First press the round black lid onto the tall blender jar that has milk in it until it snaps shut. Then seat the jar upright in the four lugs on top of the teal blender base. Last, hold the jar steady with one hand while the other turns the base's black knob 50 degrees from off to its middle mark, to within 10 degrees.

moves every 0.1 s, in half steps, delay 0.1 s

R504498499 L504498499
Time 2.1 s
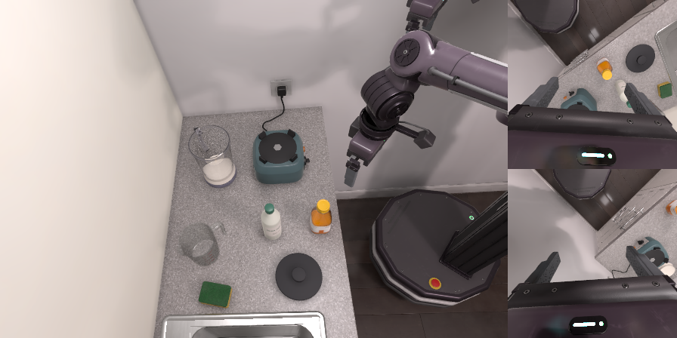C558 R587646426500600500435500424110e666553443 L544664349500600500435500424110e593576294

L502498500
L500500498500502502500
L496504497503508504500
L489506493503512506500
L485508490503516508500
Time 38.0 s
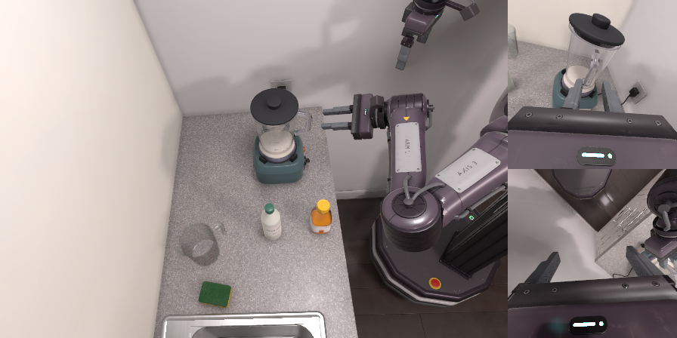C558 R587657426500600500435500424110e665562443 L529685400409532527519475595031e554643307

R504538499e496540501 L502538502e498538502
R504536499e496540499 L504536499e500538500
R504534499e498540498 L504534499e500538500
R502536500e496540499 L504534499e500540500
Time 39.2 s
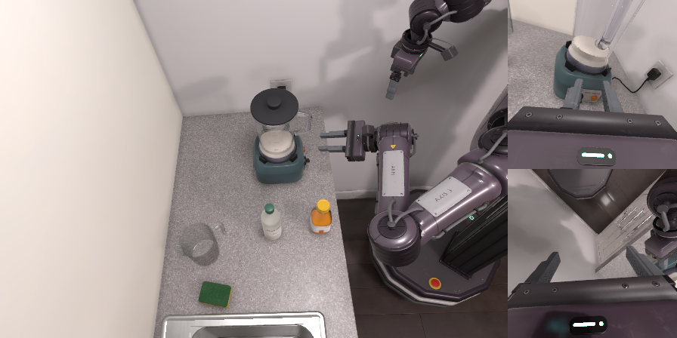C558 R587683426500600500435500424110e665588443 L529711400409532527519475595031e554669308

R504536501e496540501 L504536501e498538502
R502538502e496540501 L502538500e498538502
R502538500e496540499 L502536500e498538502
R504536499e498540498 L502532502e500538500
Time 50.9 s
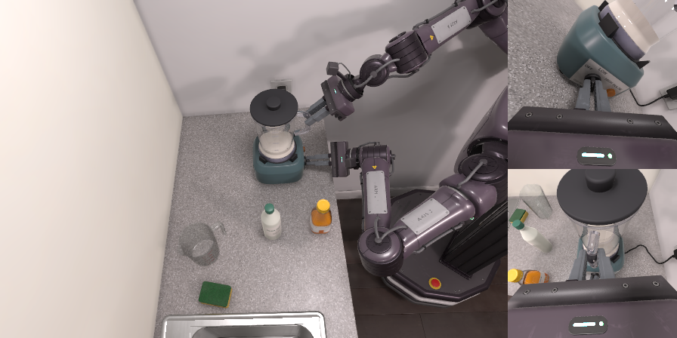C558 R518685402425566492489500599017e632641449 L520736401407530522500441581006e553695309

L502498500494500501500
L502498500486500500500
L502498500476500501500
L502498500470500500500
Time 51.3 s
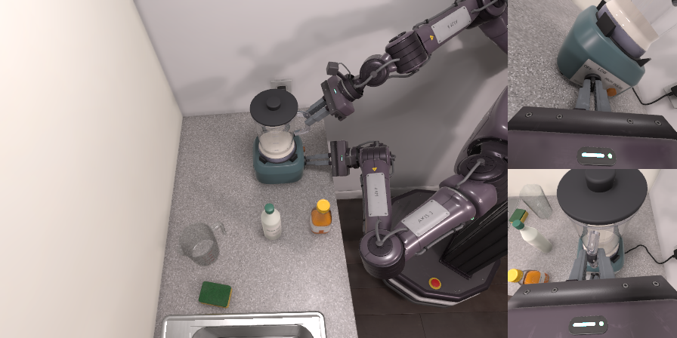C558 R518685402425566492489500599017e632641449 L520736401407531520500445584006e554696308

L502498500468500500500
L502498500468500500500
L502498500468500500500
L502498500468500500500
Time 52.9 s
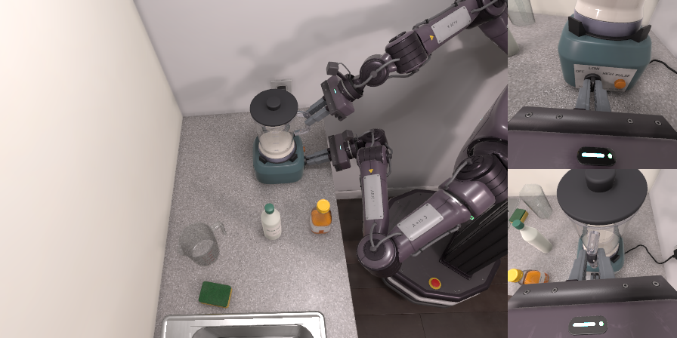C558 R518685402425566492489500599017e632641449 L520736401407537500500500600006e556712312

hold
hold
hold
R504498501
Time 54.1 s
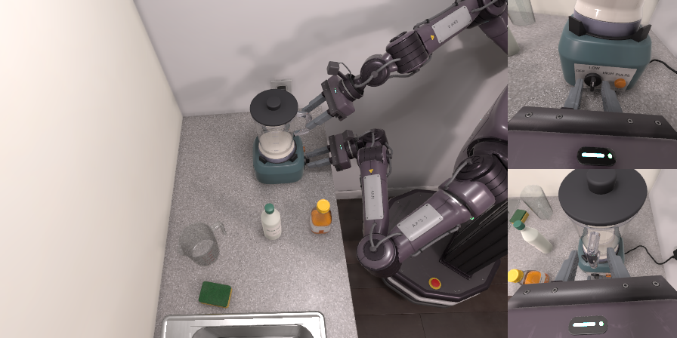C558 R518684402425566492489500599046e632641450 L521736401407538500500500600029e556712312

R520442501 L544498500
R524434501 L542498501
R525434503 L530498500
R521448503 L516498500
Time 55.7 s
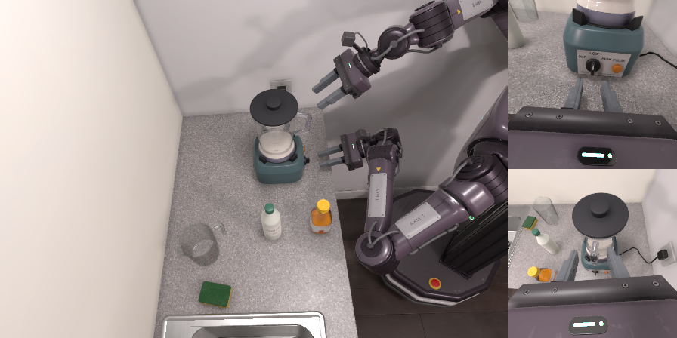C558 R524665402425566492489500599046e638633448 L530736401407538500500500600029e556715315

hold
hold
hold
hold
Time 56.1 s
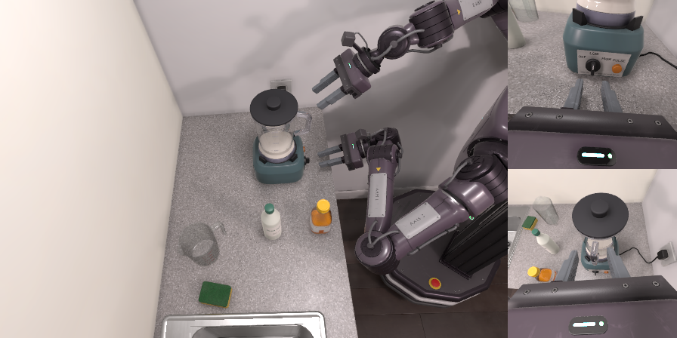C558 R524665402425566492489500599046e638633448 L530736401407538500500500600029e556715315

hold
hold
hold
hold
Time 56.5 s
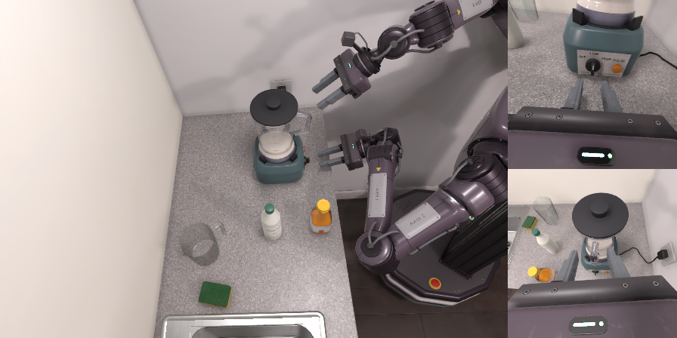C558 R524665402425566492489500599046e638633448 L530736401407538500500500600029e556715315

hold
hold
hold
hold
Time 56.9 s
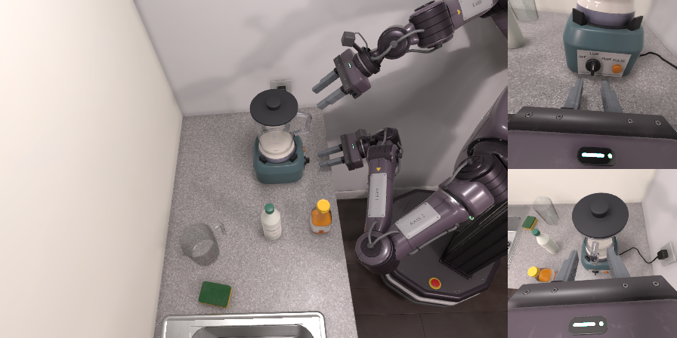C558 R524665402425566492489500599046e638633448 L530736401407538500500500600029e556715315

hold
hold
hold
hold
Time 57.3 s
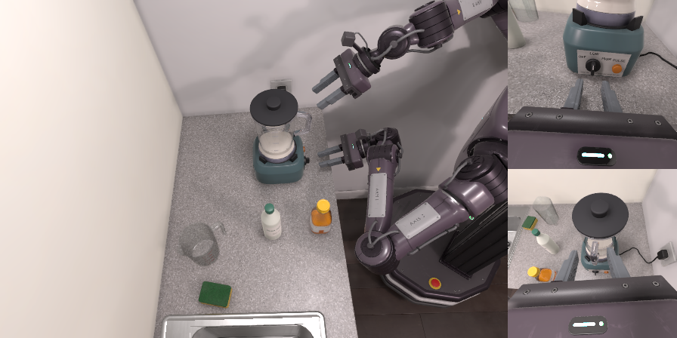C558 R524665402425566492489500599046e638633448 L530736401407538500500500600029e556715315

done
